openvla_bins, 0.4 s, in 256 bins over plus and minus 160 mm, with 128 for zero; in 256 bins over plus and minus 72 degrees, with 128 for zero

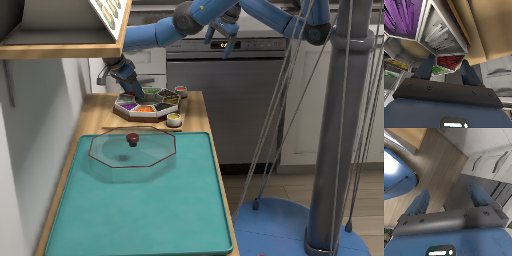R 96 -313 1901, -32 76 56, -66 -60 44, 94. L -205 -129 1716, 35 65 67, -66 -33 67, 65. Base. Camera 1479, 0 -90 -44

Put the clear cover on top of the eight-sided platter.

128 128 128 128 128 128 255 128 105 95 124 124 136 176 128 128 128
